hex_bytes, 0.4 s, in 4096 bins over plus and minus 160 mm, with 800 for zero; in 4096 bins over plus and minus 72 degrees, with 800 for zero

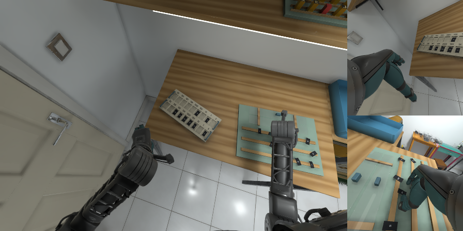R 541 724 188, 6 96 26, 89 6 -45, 22, tips 16 21 107, 17 72 108, 7 44 74, -10 40 66. L -101 577 129, 0 100 0, 27 0 -96, 96, tips 15 12 123, 21 -106 124, 4 -106 125, -13 -107 122. Base. Head -15 66. Camera 756, 0 92 40, 100 0 0

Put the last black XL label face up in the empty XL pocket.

7F07F78FB7F77E07C6D1680280B7F38107D1801800800800800800800800800800800800800000800800800800800800800800800800800800800800800800800
